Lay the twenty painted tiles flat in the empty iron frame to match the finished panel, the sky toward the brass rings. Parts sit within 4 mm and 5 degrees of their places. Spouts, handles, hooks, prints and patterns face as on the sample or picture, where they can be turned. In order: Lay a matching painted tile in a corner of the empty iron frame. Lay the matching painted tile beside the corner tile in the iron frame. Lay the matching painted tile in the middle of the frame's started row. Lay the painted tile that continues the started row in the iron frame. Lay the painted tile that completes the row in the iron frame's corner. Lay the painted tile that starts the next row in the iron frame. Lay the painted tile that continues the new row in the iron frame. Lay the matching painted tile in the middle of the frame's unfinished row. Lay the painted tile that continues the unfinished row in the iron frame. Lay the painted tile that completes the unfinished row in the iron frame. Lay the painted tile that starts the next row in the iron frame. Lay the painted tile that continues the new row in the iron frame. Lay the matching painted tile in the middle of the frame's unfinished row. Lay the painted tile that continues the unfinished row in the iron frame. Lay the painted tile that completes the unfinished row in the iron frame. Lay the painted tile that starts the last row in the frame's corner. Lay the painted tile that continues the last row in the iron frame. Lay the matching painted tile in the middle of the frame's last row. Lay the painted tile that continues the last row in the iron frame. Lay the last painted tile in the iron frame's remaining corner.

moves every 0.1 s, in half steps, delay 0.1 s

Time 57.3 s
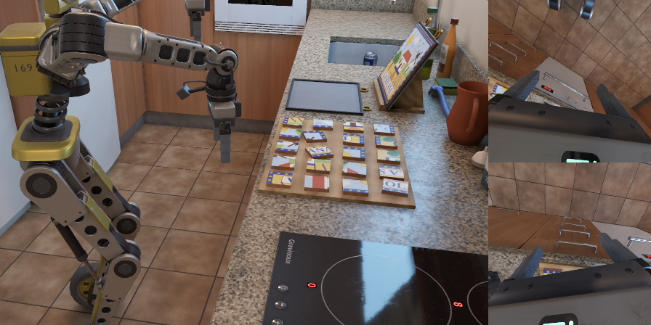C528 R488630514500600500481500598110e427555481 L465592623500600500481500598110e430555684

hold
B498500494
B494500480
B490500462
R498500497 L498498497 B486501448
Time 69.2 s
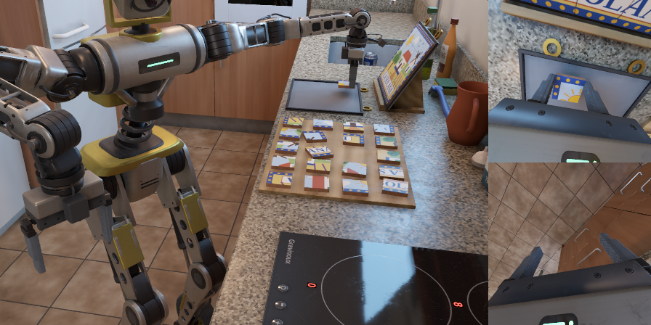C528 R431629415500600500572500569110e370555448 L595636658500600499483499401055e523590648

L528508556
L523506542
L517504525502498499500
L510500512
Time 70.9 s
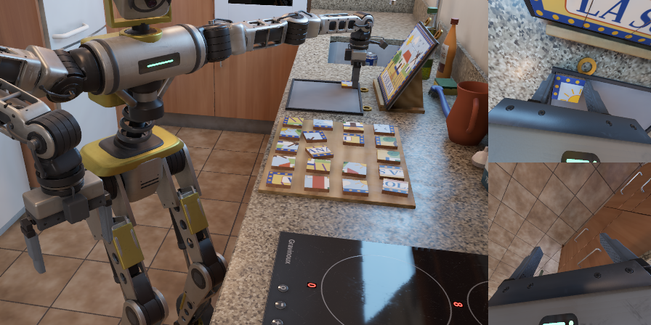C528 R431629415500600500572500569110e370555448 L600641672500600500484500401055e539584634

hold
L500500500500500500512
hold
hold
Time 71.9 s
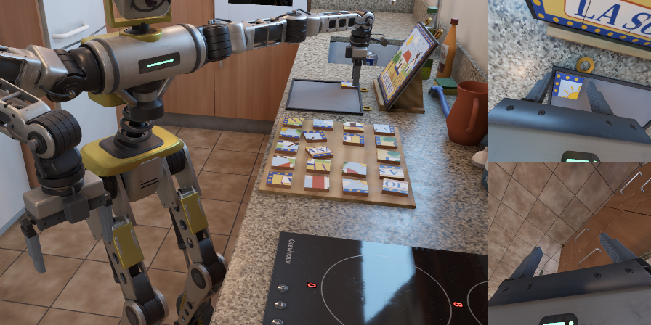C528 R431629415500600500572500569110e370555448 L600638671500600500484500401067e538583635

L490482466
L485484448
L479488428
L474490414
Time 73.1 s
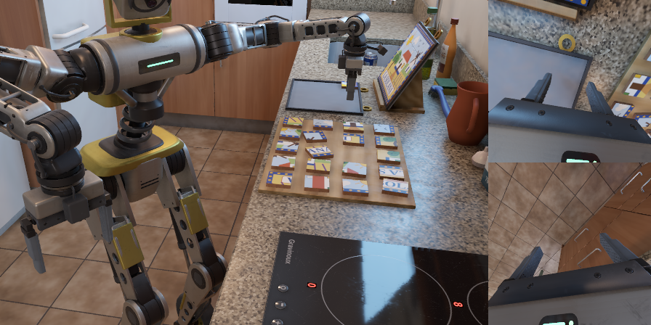C528 R431629415500600500572500569110e370555448 L584632614501600501484501401067e522592649

L469502374498500501500
L469502374
L469502374
L471502373
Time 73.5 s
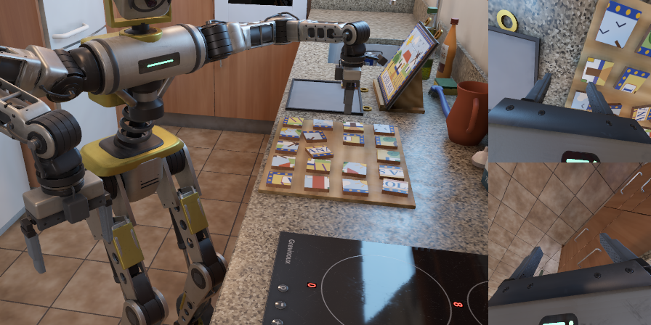C528 R431629415500600500572500569110e370555448 L577632587501600501484501401067e531587642

L472502375
L473500376498498501500
L475500375e553466405
L478500376e545464401
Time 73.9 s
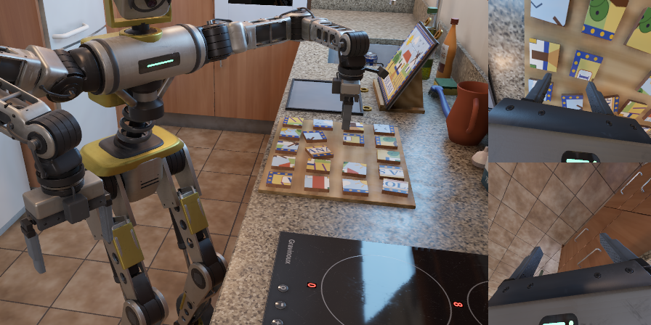C528 R431629415500600500572500569110e370555448 L570632559500600501485501401067e544580626

L481500376
L482504375
L484506374
L487508375
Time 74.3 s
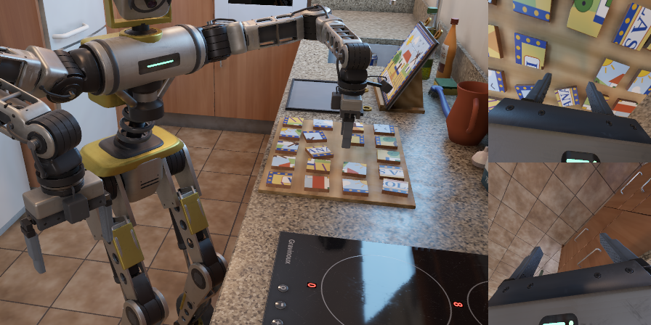C528 R431629415500600500572500569110e370555449 L566632531500600501485501401067e553573602

L492510376
L497512380
L503510395
L506508419499498498500
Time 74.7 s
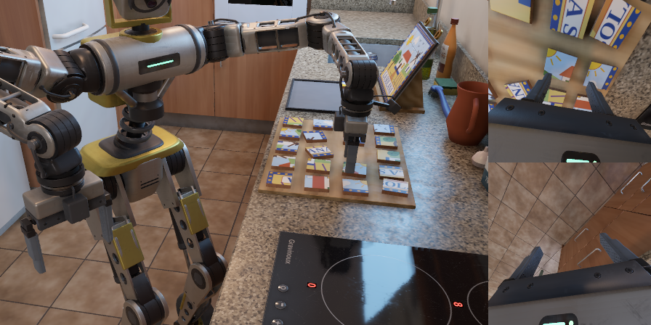C528 R431629415500600500572500569110e370555449 L563635504500600501485501401067e553573574

L507506452
L505504478
hold
L502500499
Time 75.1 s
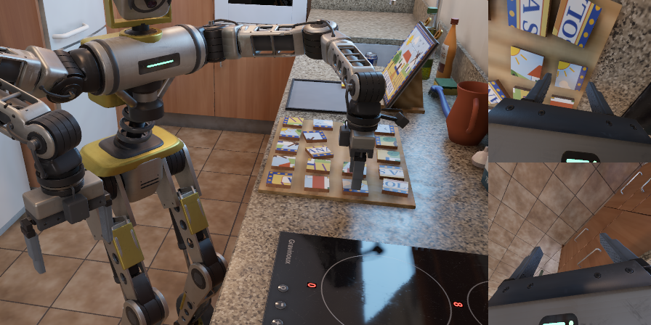C528 R431629415500600500572500569110e370555449 L564636491500600501486501401067e550575561

L503500501
hold
hold
hold
L501510502
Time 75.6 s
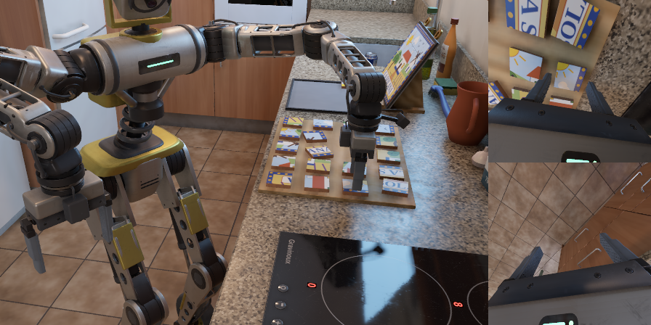C528 R431629415500600500572500569110e370555449 L564636491500600500486500401067e550575561

L503520501498502501500
L503522501
L503516501
hold
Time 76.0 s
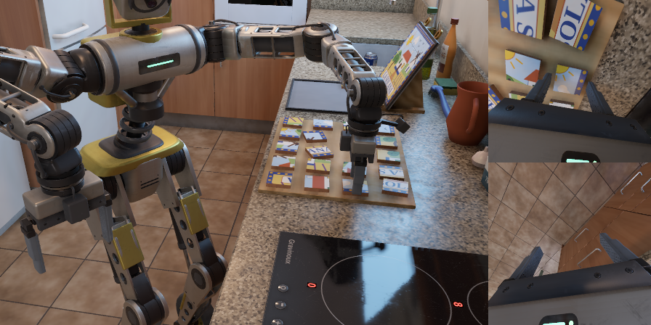C528 R431629415500600500572500569110e370555449 L565640491500600499485499401067e550577562

hold
hold
L500500500500498500481
hold
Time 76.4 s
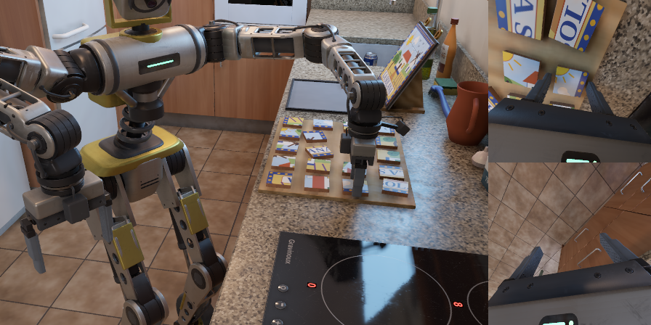C528 R431629415500600500572500569110e370555449 L565641491500600499485499401067e550577562

hold
hold
L500492500
L500478500
L501470504500500500504
